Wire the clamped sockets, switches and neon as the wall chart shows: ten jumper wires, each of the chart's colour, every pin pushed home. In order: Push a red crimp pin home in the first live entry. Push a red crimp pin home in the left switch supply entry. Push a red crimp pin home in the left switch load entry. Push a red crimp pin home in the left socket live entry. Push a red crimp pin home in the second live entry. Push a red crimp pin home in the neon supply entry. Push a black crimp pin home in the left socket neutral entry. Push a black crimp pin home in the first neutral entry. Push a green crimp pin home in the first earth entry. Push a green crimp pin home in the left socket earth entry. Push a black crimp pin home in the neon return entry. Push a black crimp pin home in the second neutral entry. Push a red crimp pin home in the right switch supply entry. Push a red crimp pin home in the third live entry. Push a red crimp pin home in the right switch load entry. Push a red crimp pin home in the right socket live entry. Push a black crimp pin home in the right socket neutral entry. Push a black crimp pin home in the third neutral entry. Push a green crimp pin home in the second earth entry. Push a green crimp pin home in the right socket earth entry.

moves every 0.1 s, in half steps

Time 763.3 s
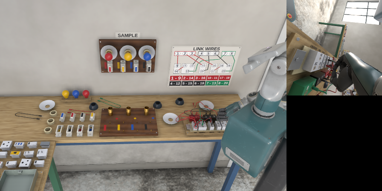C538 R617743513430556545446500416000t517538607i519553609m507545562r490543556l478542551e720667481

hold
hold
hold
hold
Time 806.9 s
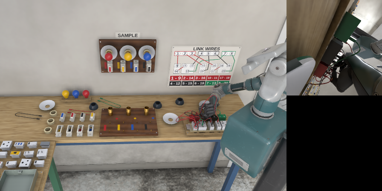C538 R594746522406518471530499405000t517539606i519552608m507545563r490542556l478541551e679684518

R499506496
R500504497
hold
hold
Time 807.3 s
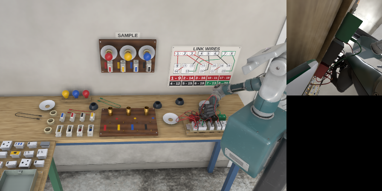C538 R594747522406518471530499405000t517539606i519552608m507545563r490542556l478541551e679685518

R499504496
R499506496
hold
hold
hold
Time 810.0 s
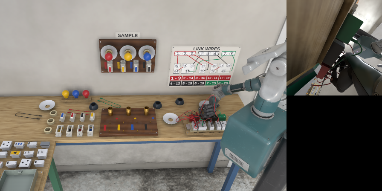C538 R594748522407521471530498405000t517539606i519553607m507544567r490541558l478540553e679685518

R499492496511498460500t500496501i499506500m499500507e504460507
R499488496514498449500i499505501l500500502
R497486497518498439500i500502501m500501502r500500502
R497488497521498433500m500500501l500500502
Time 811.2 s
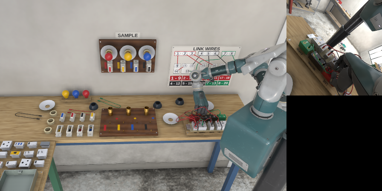C538 R595747523495600494531495405001t517535607i518559608m506543574r490540566l479539560e655663528

R500500497504500487500
R500500497
hold
hold
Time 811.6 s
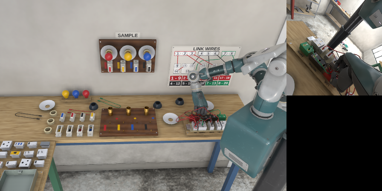C538 R595747523501600496530495405001t517535607i518559608m506543574r490540566l479539560e652662528

hold
hold
R500500497t500501500i500497500
R503502497t501504500i501494500
hold
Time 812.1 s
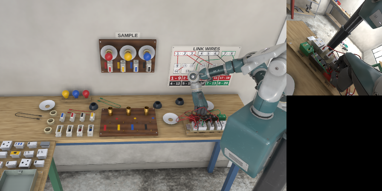C538 R596747523501600495530495405000t518538607i519555609m506543574r490540566l479539560e653663528

Rt500503500i501494499
R500500497t500503500i501495499
Rt500503500i501495499
R500504497t500504500i501495498
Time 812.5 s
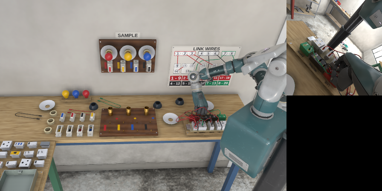C538 R596747523501600495530495405000t518539607i520553609m506543574r490540566l479539560e653663528

R500508497t501505497i501494496m500500499
R500516497t502516489i503484488m500500497r500500497l500500498
R500526497t504525480i505477479
R500532497t504527479i505475478m500500497r500500497l501500497
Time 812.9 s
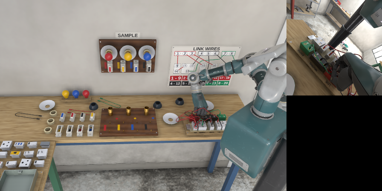C538 R596750523501600495530495405000t518540605i519552607m506543572r490540564l479539558e652664528

R500534497i506475478m500500497r500500497
R501530499i506475480m500500497r500500497l501501498
Rt504524483i506476482m500500497r500500497l500500498
R501528499t503522486i505477485m500500497r500500497l500500498
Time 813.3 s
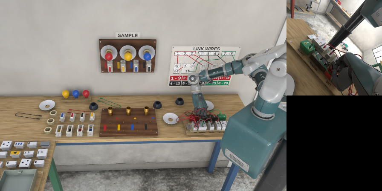C538 R595750523501600496530496405000t518541604i519553605m506544568r490540561l479540555e651664528

R501528499499500499500t502519489i504479488m500500497l500500498
Rt502517491i504482490m500500497r500501498
Rt502514493i503484492m500501499l500501499
Rt501512496i502487495r500502500
Rt501509498i502489497m500500502l500500501
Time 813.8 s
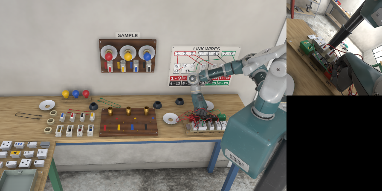C538 R595750523501600495530495405000t518540603i519552605m506544565r490541559l478540553e651665528

R503530500t500506500i501492499r500500502
Rt500504501i501495500m500499503l501500502
R501532499m500500503r500499502l501500502
hold
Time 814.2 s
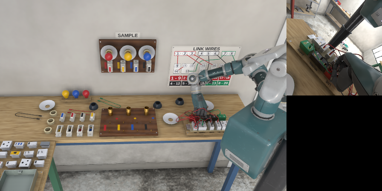C538 R595750523501600495530495405000t519540603i520553605m506544569r490541561l479540555e651665528

hold
Rt500505501i500493500m500500501r500500501
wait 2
R503528500
R503516500
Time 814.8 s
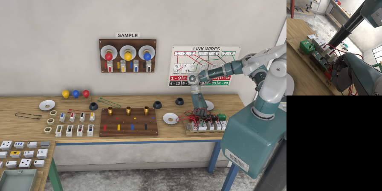C538 R595750523501600495530495405000t519540603i520553605m506544569r490541562l479540556e651665528

R501502499t500506500i500492499
R501496499
R500494497t500507498i501492497
R500494494t501508497i502491496
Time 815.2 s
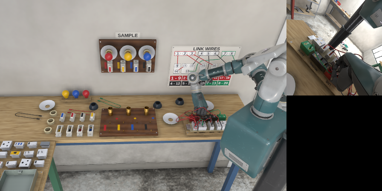C538 R596749523501600495530495405000t518539606i519553608m506544570r490541562l479540556e652664528

Rt501509496
Rt501509495i502490494r500500499
R500500497t501510494m500500499
Rt501511494i502489493l500500499
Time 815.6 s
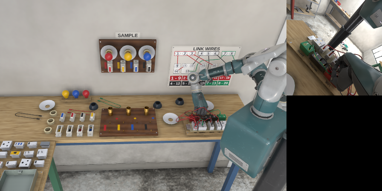C538 R596749523501600495530495405000t518539607i519552608m506544570r490541562l479540556e652664528

Rm500500497r500501498l500500498
Rt501512493i502488492m500500497r500501497
Rm500500497l500501498
Rt501513492i502487491m500501498r499501498l500501498
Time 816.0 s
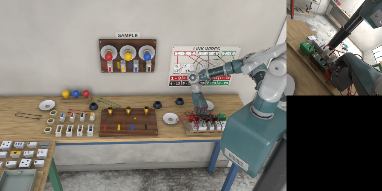C538 R596749523501600495530495405000t518540607i519552608m506544566r490542559l478541553e652664528

Rm500501498r499501498
Rt502514492i503486491m500501498l500501498
Rr500501498
Rm500500499
R500500497t502514491m500500499
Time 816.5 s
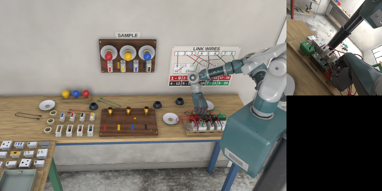C538 R596749523501600495530495405000t518539607i519552609m506545563r490543556l478542551e652664528

Rt502512492i503488491m500499500r500500501
Rt501505496i501497496m500499504r500498504l500500502
Rt500497499i499506499m500497507r500497508l501497505
Rt500493500i499509500m500499506r500499505l501497507
Rt500492501i499509500r500500503
